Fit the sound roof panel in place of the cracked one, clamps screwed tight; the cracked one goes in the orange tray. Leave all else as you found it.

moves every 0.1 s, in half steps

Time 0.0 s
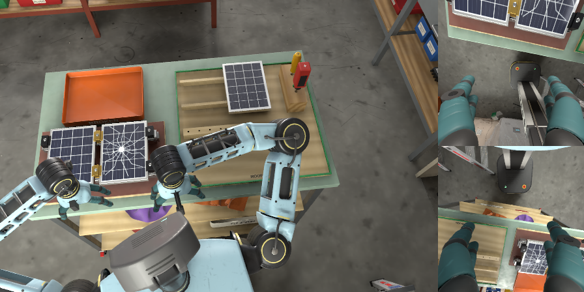C563 R470742332500600500404500471112t519434631i519566631m481566631r481434631e541701357 L402756330500600500596500530112t519566631i519434631m481434631r481566631e352713274

R501500498 L501498498
R501494498 L501494498
R502482497e500484500 L501482498e501482503
R504462498e500466500 L504464498e501464503
R504446498e500450500 L504444498e501448503
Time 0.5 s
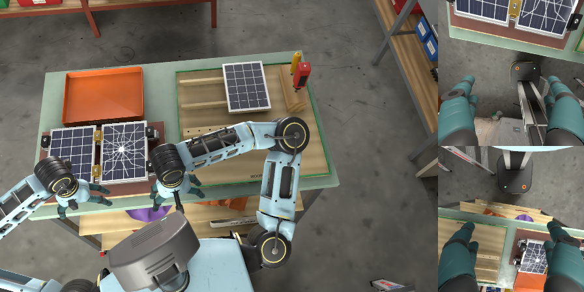C563 R470739332500600500404500471112t519434631i519566631m481566631r481434631e541698357 L402753330500600500596500530112t519566631i519434631m481434631r481566631e352711274

R504436498e500444500 L504434498e501442503
R504436498e500442500 L504434498e501442503
R501440498e500442500 L501440498e501442503
R501444498e500444500 L501444498e501444503
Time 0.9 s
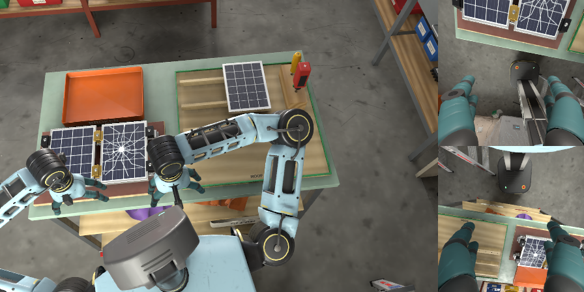C563 R471729332500600500404500471112t519434631i519566631m481566631r481434631e541689357 L402743330500600500596500530112t519566631i519434631m481434631r481566631e352701274

R501452498e500448500 L501452498e500446500
R503466499e501460503 L501466498e500458500
hold
L504494498
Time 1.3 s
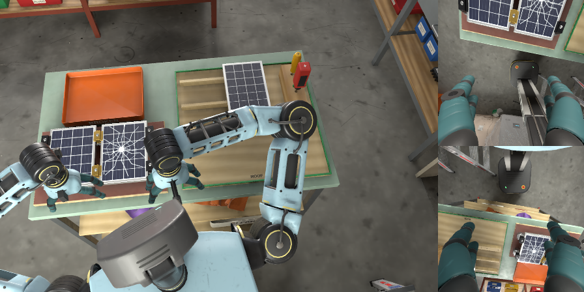C563 R470723332500600500404500471112t519434631i519566631m481566631r481434631e541681357 L402736330500600500596500530112t519566631i519434631m481434631r481566631e352694274

hold
hold
hold
hold
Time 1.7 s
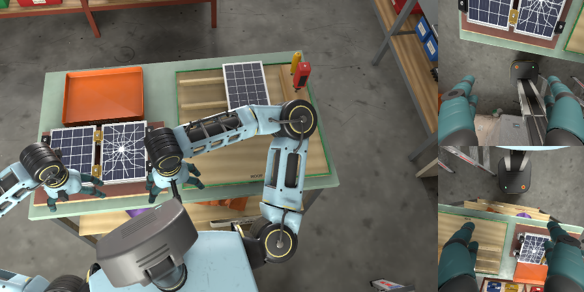C563 R470723333500600500404500471112t519434631i519566631m481566631r481434631e541681357 L402736330500600500596500530112t519566631i519434631m481434631r481566631e352694274

B502505497
R502500497 B506516491
B511530483
B514538478
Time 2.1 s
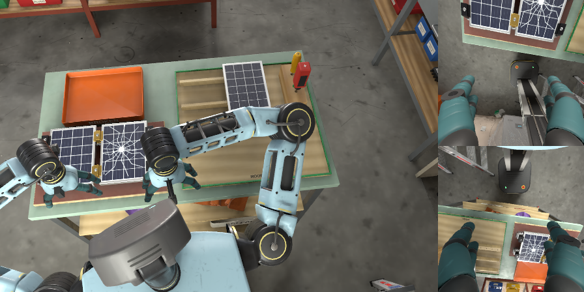C563 R466723333499600500403499474112t519434631i519566631m481566631r481434631e537681356 L398736333499600500596501526112t519566631i519434631m481434631r481566631e346693278

B513536479
B509526486
L509496496
hold
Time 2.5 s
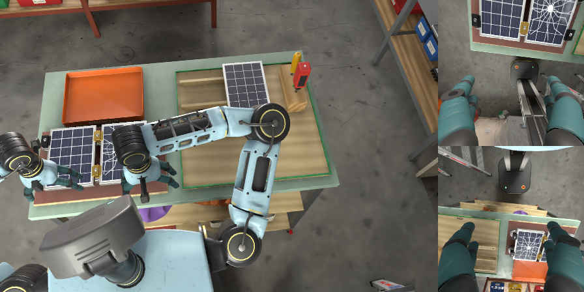C563 R454723334501600500403501477112t519434631i519566631m481566631r481434631e529681354 L387737337501600500597499523112t519566631i519434631m481434631r481566631e335693284

hold
hold
hold
hold
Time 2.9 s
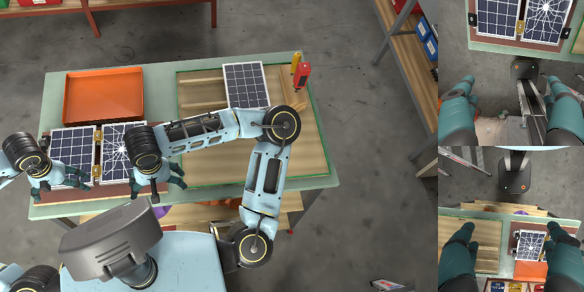C563 R458723334500600500403500477112t519434631i519566631m481566631r481434631e530681354 L390736336500600500597500523112t519566631i519434631m481434631r481566631e336693284

hold
hold
hold
hold
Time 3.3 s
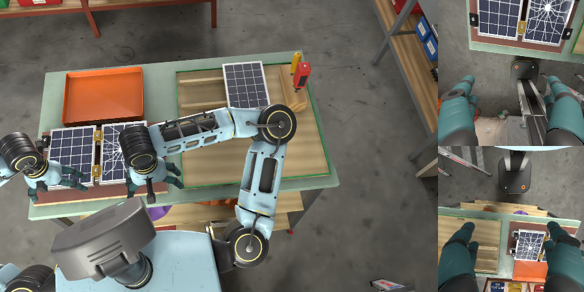C563 R457723334500600500403500477112t519434631i519566631m481566631r481434631e530681354 L389736336500600500597500523112t519566631i519434631m481434631r481566631e335693284

hold
hold
hold
E511501
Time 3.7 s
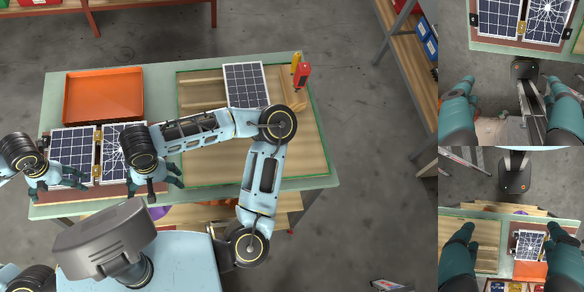C563 R457723334500600500403500477112t519434631i519566631m481566631r481434631e530681354 L389736337500600500597500523112t519566631i519434631m481434631r481566631e335693284

E530504
E549507
E550507
hold
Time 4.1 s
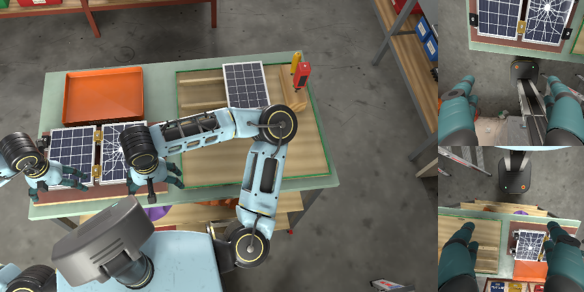C563 R457723334500600500403500477112t519434631i519566631m481566631r481434631e530681354 L389736336500600500597500523112t519566631i519434631m481434631r481566631e335693284

hold
hold
hold
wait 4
R498498499500500503500
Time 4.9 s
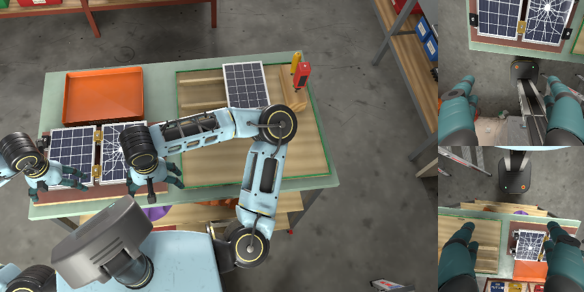C563 R457723334500600500403500477112t519434631i519566631m481566631r481434631e530681354 L389736336500600500597500523112t519566631i519434631m481434631r481566631e335693284

R493496499496502507500
R486494501493504515500e505526510
R478490505489506522500e508542515
R472486511485508530500e513558519
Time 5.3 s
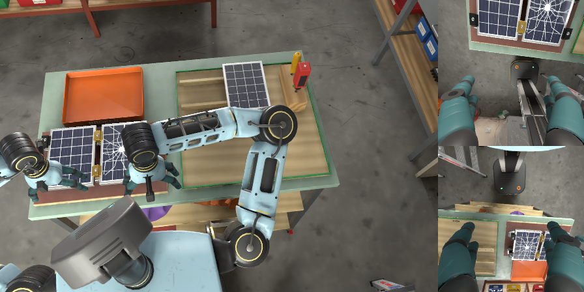C563 R455722334494600497403493479112t519434631i519566631m481566631r481434631e530684355 L389736336500600500597500523112t519566631i519434631m481434631r481566631e335694284

R466482518482512537500e517566517
R464476527478516544500e521578515
R462472538476522550500e526590512
R466466555472530555500e533604507
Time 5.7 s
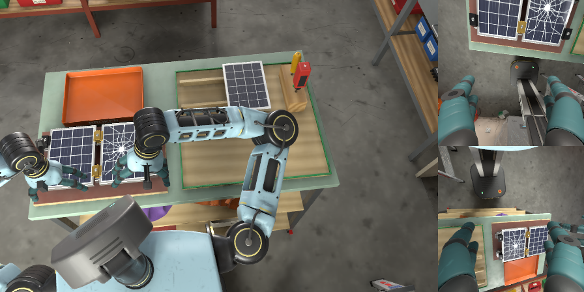C563 R449719337474596488405472487112t519434631i519566631m481566631r481434631e534696358 L389736336500600500597500523112t519566631i519434631m481434631r481566631e335694284

R473466574470536556500e537608500
R488468597469546558500e542616488
R505476620469554558500e551620475
R528486642468562556500e557620462
